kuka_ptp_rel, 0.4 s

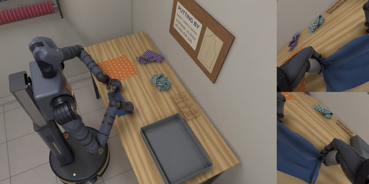R joints 14 23 -41 116 5 -80 42, 462 -83 17, 0 6 -100, 99 11 0, 0, tips 16 37 125, 20 52 126, 1 50 126, -12 47 122, -28 49 109. L joints 46 43 -82 119 15 -76 84, 453 117 16, 0 -6 -100, -100 -2 1, 0, tips 15 -37 125, 22 -52 126, 4 -52 126, -12 -47 122, -28 -49 109. Torso joints 700. Base. Camera 181 -938 1414, 24 56 -79, 92 -38 1

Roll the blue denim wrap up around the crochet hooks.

R: SET_thumb({thumb_x 0.7, thumb_y 1.3, thumb_z -1.2})
R: SET_index({index_x 0.0, index_y -0.3, index_z -1.0})
R: SET_middle({middle_x 0.0, middle_y -1.2, middle_z 0.0})
